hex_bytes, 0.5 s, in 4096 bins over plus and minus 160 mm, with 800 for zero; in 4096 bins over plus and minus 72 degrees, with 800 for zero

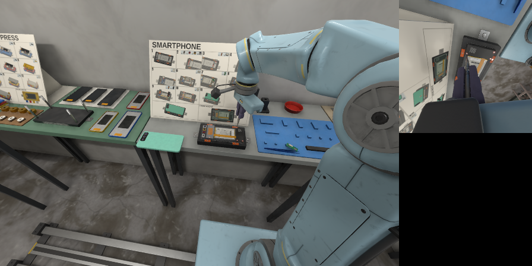R 141 328 416, 1 100 0, 31 0 -95, 7. Base. Head 8 46. Camera 427, 0 72 70, 100 0 0

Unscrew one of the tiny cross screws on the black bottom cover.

7DC81B800818802219FFE800800800800800
